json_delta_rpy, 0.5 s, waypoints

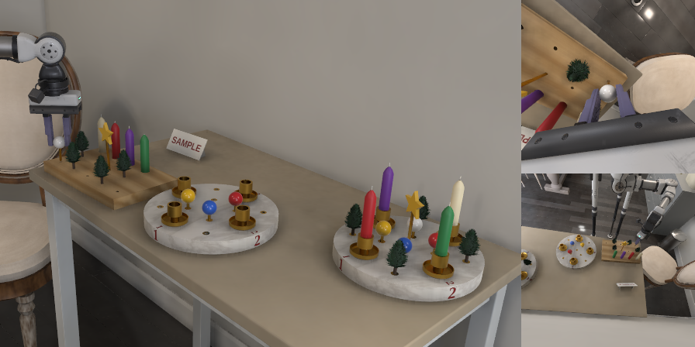R 597 150 82, 1 -1 -100, -65 76 -1, 28. Base. Camera -251 -1058 575, 76 54 -37, 59 -80 5

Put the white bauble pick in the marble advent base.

{"arm": {"position": {"x": 1.1, "y": -6.5, "z": 106.7}, "rotation": {"roll": 0.1, "pitch": 0.3, "yaw": -2.4}, "grip": 0.00}}
